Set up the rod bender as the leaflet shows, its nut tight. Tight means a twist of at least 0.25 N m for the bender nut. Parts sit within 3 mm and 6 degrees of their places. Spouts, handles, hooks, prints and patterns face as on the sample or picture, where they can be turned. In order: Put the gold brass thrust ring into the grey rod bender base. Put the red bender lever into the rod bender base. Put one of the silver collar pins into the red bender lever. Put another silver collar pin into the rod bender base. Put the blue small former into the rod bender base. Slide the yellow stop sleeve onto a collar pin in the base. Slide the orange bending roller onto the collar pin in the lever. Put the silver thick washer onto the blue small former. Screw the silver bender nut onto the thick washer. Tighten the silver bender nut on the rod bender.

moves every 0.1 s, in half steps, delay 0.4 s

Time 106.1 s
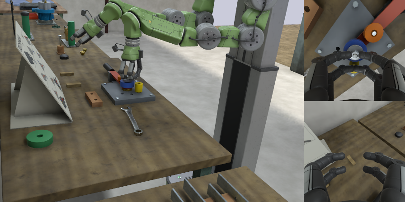C523 R415591629428567519525500597039t519473630i518528630m482527630r482472630e528560652 L482615576500600500559500581013t519515631i518487630m482494630r482505630e558565579

L490500499498604501500
L491500500498606501500
L490500503500606500500
L491500505500606500500
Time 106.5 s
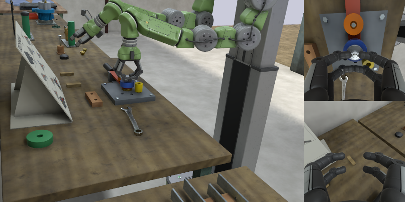C523 R415591629428567519525500597039t519473630i518528630m482527630r482472630e529560652 L480615574500600501599500514013t519515631i518487630m482494630r482505630e555567578

L494500506500606500500
L496500509500606500500
L499500510501606502500
L501500511501606502500
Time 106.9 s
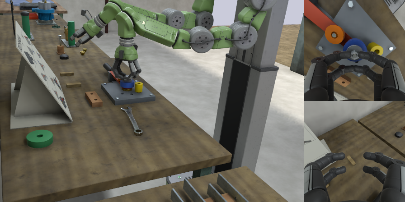C523 R415591629428567519525500597039t519473630i518528630m482527630r482472630e529560652 L477615575500600500579500439013t519515631i518486630m482494630r482505630e552568578

L504500511498606501500
L506500510498606501500
L509500509500606500500
L511500508500606500500
